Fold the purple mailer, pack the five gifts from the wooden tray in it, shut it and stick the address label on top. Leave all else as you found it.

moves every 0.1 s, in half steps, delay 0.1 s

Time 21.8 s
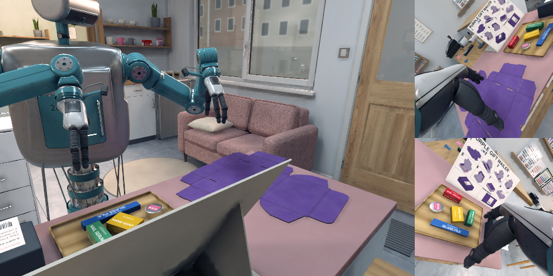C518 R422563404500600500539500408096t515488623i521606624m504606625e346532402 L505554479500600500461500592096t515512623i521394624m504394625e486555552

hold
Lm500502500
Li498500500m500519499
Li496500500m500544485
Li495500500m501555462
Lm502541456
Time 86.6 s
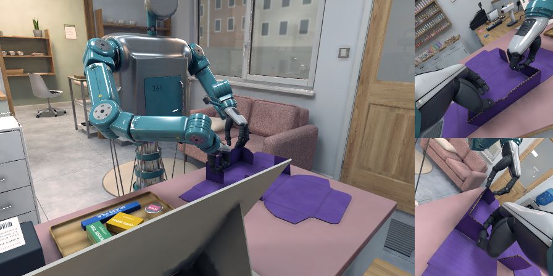C518 R511596452508599510564488576000t517538605i519552608m506545562e426550444 L524583487487598483423501563021t515472624i521435626m504435625e520568578

L494540500502498501500
L496540494
L496534494
L498522495
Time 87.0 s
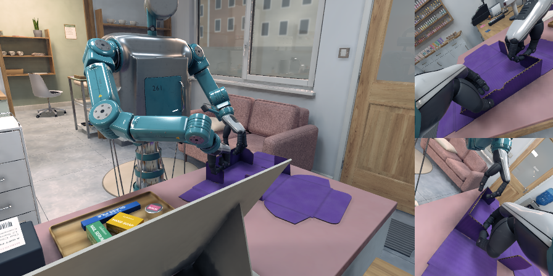C518 R511596452508599510564488576000t517538605i519552608m506545562e426550444 L523590487487598484421500562021t515472624i521435626m504435625e518570579

hold
hold
hold
Lt500495500i500506500m500505500
hold
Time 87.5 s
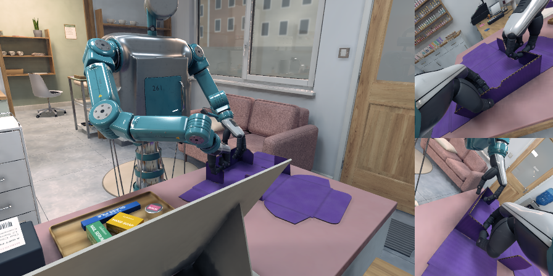C518 R511596452508599510564488576000t517538605i519552608m506545562e426550444 L523593487487598483421500562021t515471624i521435626m504435625e517570579

Li500506500m500505500
Lt500496500i500506500m500505500
Lt500496500i500506500m500505500
Lt500496500i500506500m500505500
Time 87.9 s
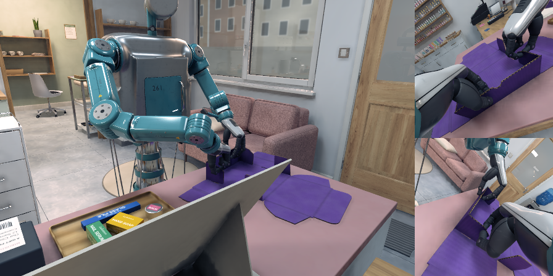C518 R511596452508599510564488576000t517538605i519552608m506545562e426550444 L523593487487598483421500562007t515466625i521444626m504443625e517570579

Lt500501500i500505500m500505500
Lm500505500
L500502500t501489497i499507497m500502499
Lt503473490i498517492m500506496
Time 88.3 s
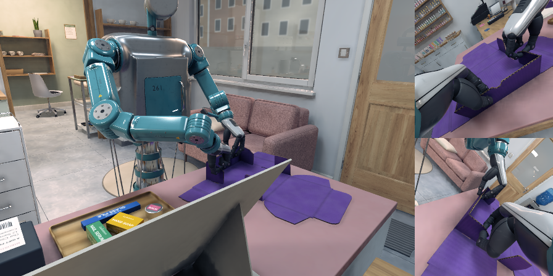C518 R511596452508599510564488576000t517538605i519552608m506545562e426550444 L523593487487598483421500562001t515465624i521450626m504448625e517570579

Lt505461480i497525486m501510493
Lt506460477i497528484m501512493
hold
Rt501506498i501493496 Li497528483
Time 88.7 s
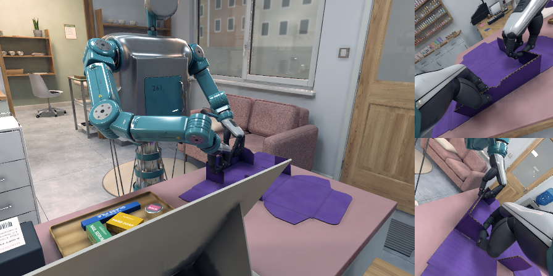C518 R511596452508599510564488576000t517538605i519552608m506545562e426550444 L523593487487598483421500562000t516461624i521450625m506449624e517570580

Rt500500499i500499500 Li497528483
Rt500499500i500501500
Rt500498500i500502500
Rt500497500i500503500
Rt500497501i499503500
Rt500491502i499511500m500499504
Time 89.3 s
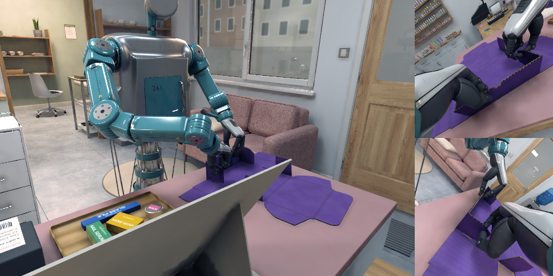C518 R511597452507599510564488576000t517535605i519554608m506545562e426550444 L523593487487598483421500562000t515461624i521450625m506449624e517570580

Rt499487501i498515499m500498507 L500500500
Rt499487500i498517499m500499508
Rt499490500m500500507
Rt500496500m500500505
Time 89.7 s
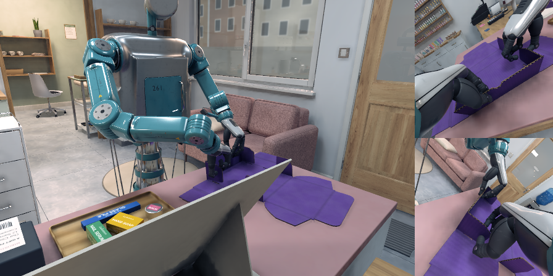C518 R511597452507599510564488576018t516523607i517569608m507543569e426550444 L523593487487598483421500562000t515462624i521451625m506449624e517570580

Rt500499500
hold
hold
R500486500
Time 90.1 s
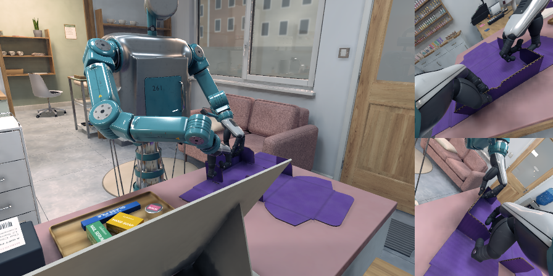C518 R511597452508599510564488576024t516520607i516574608m506543574e426550444 L523593487487598483421500562000t515462624i521451625m506449624e517570580

R499458497
R482446486503510499500
R454456469505528493500
R427474452506544490500 L498498499
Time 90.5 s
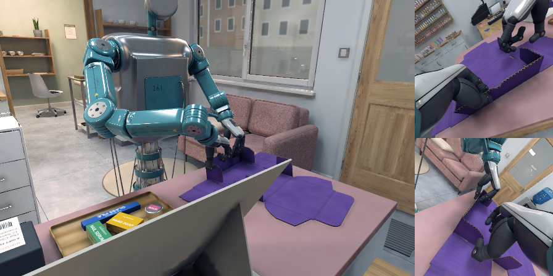C518 R508588450509599510568486572024t516520607i516574608m506543574e424549442 L523593487487598483421500562000t515462624i521451625m506449624e517570580

R408486440509552488500 L497494501
R404500432510550487500 L496486505500502500500
R410518428510544485500 L494480509
R431542434511532483500 L492478510502502501500
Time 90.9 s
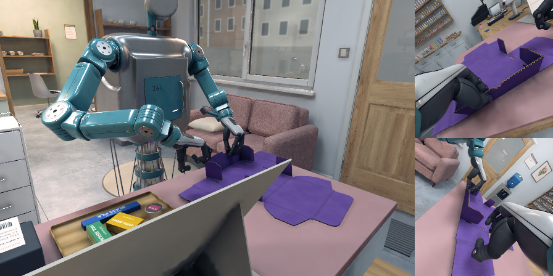C518 R490586436522597510587476542024t516520607i516574608m506543574e395550439 L522591488487598483422501562000t515462624i521451625m506449624e517570580

R462564449510516480500 L493478508502502501500
R487572467506504485500 L494478509
R501566487501500492500 L494478509502502501500
R504544500 L494482509
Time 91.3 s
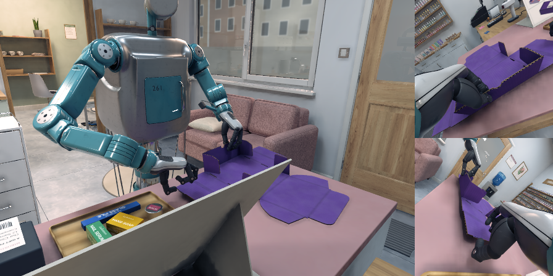C518 R484601427535593513587462531024t516520607i516574608m506543574e386556446 L521586490487598484423500563000t515462624i521451625m506449624e518570579

R503520503
hold
L500500500
hold
hold
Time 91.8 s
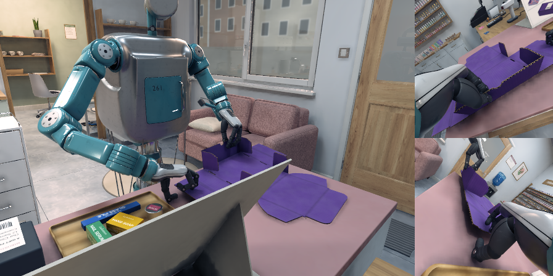C518 R484603427535593513587463531024t516520607i516574608m506543574e387557447 L520585490487598484423500564000t515462624i521451625m506449624e519570579

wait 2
R499498502
hold
L500500500500502500500
hold
R502502501 L500500500
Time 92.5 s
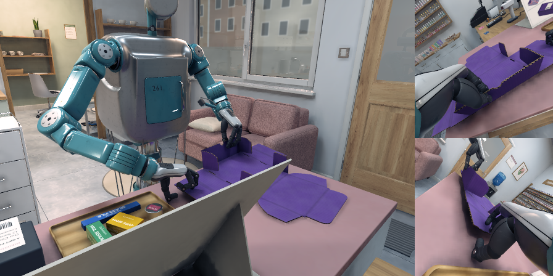C518 R484603428535593513587463531024t516520607i516574608m506543574e387557447 L520585490487598484423500564000t515462624i521451625m506449624e519569579

R511504511
R522506521
R528504528500498500500e513504501
R525500529 L500502500
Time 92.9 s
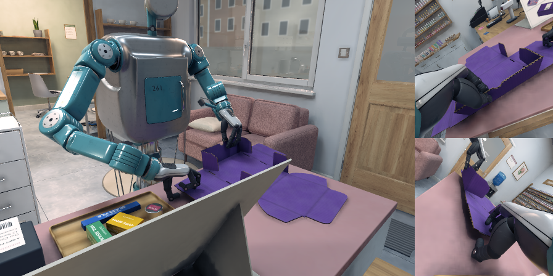C518 R486604430535593513587463531024t516520607i516574608m506543574e388558447 L520585490487598484423500564000t515462624i521451625m506449624e519569579

R518490520499500504500 L500514500t507460476i497527484m499511494
R512478513497500507500 L499530502
R512460513496500511500 L497538501m501510495
R516444519494500515500 L497540501m503508496e495504517
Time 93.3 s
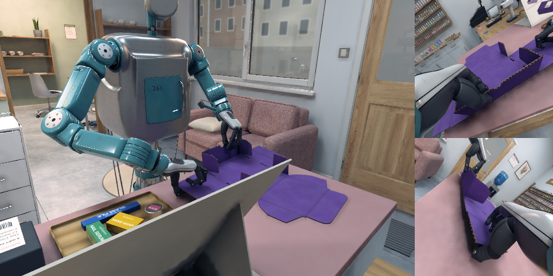C518 R490601434531594512589467532024t516519607i516574608m506543574e390556445 L520589491487598484423500564000t514462624i521451625m502449624e517571582

R524434527495500517500t501501500 L497536501e497502514
R530430533495500519500 L497528501m500511494
R539432543493500519500t501501499 L500518500
R545438550492500520500t501501499
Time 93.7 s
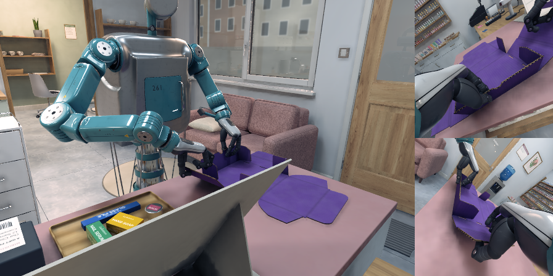C518 R495587441519598507592480534025t516519607i516574608m506543574e397550439 L520594491487598483423501564000t515462624i521451625m505449624e517571584

R548446553493500523500
R547452551494500521500
R538452541495500517500
R526450526496498511500
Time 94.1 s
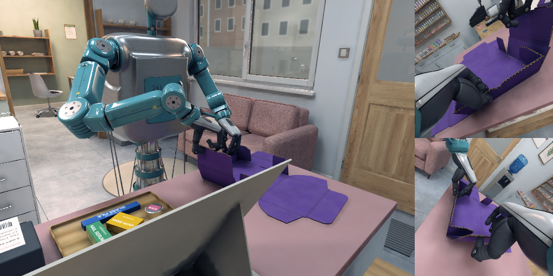C518 R504576452504600501594496535024t517520606i516574608m506543574e414547437 L520594491487598483423501564000t516462624i521451625m506449624e517571584

R527456502494490500500
R534466484489480489500 L497518501t505460477m499511494
R539482466482472480500
R541496456474466473500t500502498 L494524504504502501500
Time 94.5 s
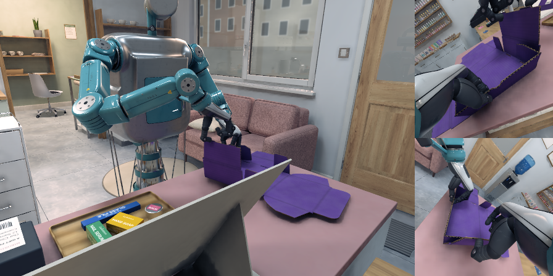C518 R510568451506600495590497544025t518519608i516574608m506543574e420543437 L520593490488598482423502564000t516462624i521450625m508449624e517571584

R542504448472464467500 L488524508498502495500
R545510447470462467500t497503497 L483522515493502486500
R541520450469462469500t498501499 L483516517483502478500
R541528450471464469500t499500500 L482516519478502474500
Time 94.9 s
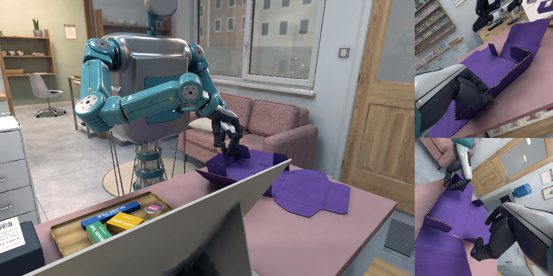C518 R521570440533592480572489568023t517521605i516574608m506543574e421544438 L519594491497597475424513563000t518462624i521450625m508449624e514573590

R545548456480474479500t499499501 L482518519477500471500
R546566465489486489500t500499501 L482518519478500470500e471510551
R539566477493494495500 L485516516479500472500e477506542
R527554487 L489514511482502480500
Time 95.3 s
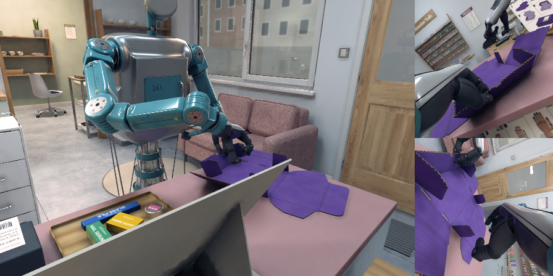C518 R531580431548584476559489580024t516520606i516574608m506543574e429546442 L516596494518589458430541558000t517462624i521450625m508449624e508575600

R513530494 L493512506491502490500
R503512499500502500500
R500502500 L499506502
L499506502502500501500t505460476i497527484
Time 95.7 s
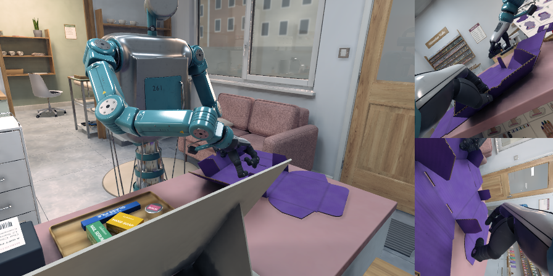C518 R533586430549584476559489580024t516520606i516574608m506543574e431547444 L515596494524585452434550556000t517462624i521450625m508449624e506576602

hold
hold
L500500500500500500500
hold
hold
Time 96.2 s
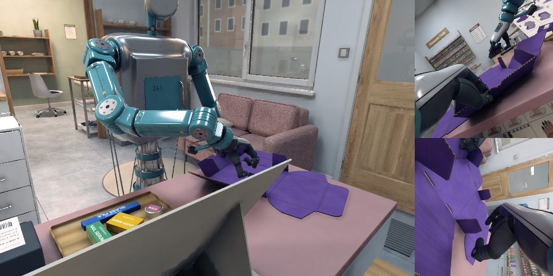C518 R533586430548584475559490580024t516520606i516574608m506543574e431547444 L515596494525584452434551555000t517462624i521450625m508449624e506576602

hold
L500500500
hold
hold
hold
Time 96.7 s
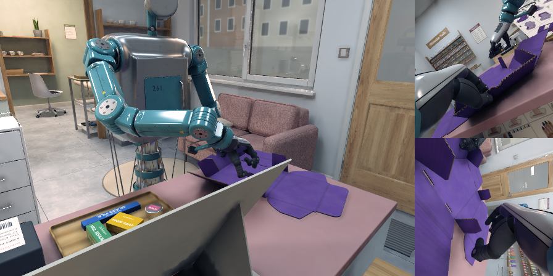C518 R533586430548584475559490580024t516520606i516574608m506543574e431547444 L515596495525584452434551555000t517462624i521450625m508449624e506576602

Lt505461478i497526486
Rt501505500i501494500 L500500500500500500500t502480492i499513494m498506497
Rt501511500i501488500 Lt500501500i500500499m500499500
Rt501509500i501493500 Li499499500
Rt500503499i500498499m500500499 Lt499501500i498499500m501498500
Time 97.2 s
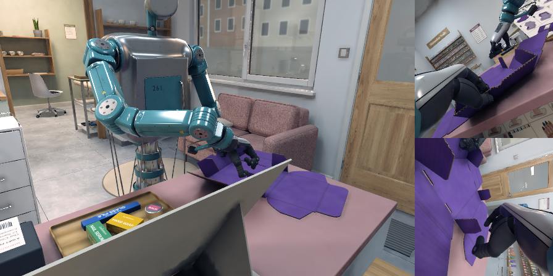C518 R533586430548584475559490580013t517527606i517566608m506543574e431547444 L515596495525584452434551555000t518464624i523449625m508449624e506576602

Rt499496500i500498500m500500501 Lt500501499i499498500m501498500
Rt500498500i501496500 Lt499502499i500496499m501496500
Rt500501501i500496501 Lt499508500i500485500m500490501
Rt501504500i500498500 Lt498513500i500483500m498487501
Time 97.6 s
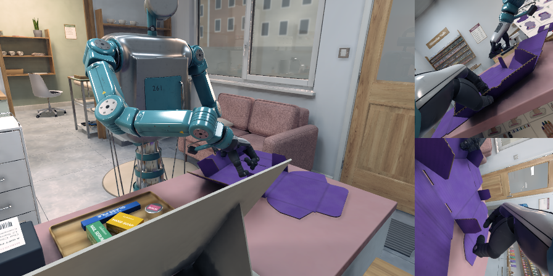C518 R533586430548584475559490580012t517527606i518563608m507543574e431547444 L515596495525584452434551555005t517466624i521446625m509445624e506576602

Rt501504500 Lt499516501i500481501m497483501
Rt501503499i501496499m500500499 Lt499517500i500482500m498483500
Rt500507497i501492497m500500497 Lt500514500i500485500m497482500
Rt500500499i500499500m499500500 Lm498489500
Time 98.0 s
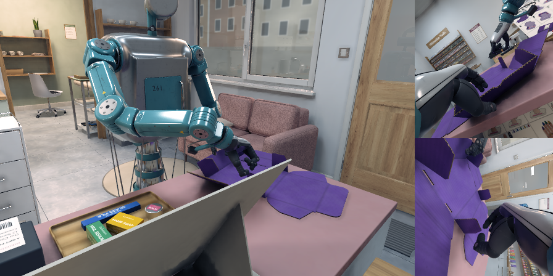C518 R533586430548584475559490580005t518531606i518560607m507543574e431547444 L515596495525584452434551555046t515484624i522423625m506424625e506576602

Rt499500501i499503501m500500501 Lt500504500
Rt500498502
hold
Ri500501500
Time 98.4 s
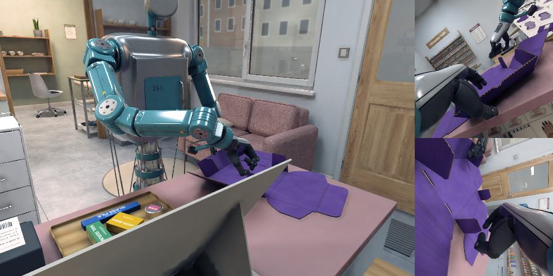C518 R533586430548584475559490580005t518532606i518561608m507543574e431547444 L515596495525584452434551555059t515490624i522416625m505416625e506576602

L497488507502500501500
L490470520
L494456510505502509500
L502452484514506519500
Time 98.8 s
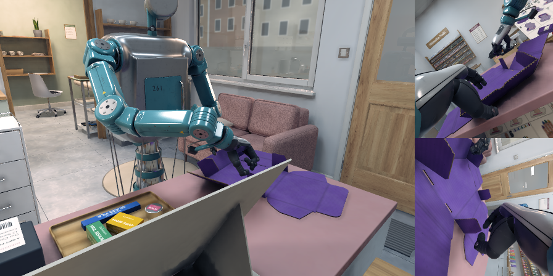C518 R533586430548584475559490580006t518532607i518562608m507543574e431547444 L514592497524585453433549556059t515490624i522416625m505416625e506575603

L512460449523510529500
L518470421531514536500e550480378
L526480407536516540500
L529490404536516540500
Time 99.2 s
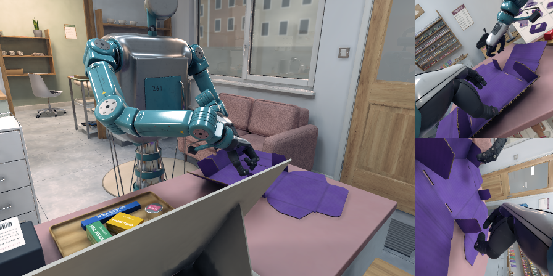C518 R533586430548584475559490580006t518532607i518562608m507543574e431547444 L517584483496596473431517570059t515490624i522416625m505416625e516571580

L534516419525512529500
L541552441509504514500
R503502503494496493500 L540568464500500504500
R509504510488490482500 L532562478
